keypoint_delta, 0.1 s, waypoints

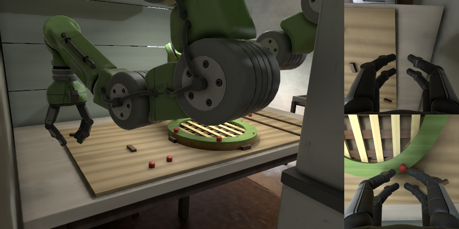R 14 271 1097, 0 100 0, -85 0 -52, 24, tips 18 -20 146, 18 20 147, -18 13 146, -18 -14 146. L -259 238 645, 0 100 0, -85 0 -52, 24, tips 19 20 146, 18 -20 147, -18 -20 146, -18 20 147. Base. Camera 350, 1 25 97, 100 -3 0

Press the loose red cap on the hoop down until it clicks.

R511499505503500503496500498t500500501i500501500m500507501r500495500 L500500500496501496504501501t500501500i500499500m500501500r500500500 B500500500
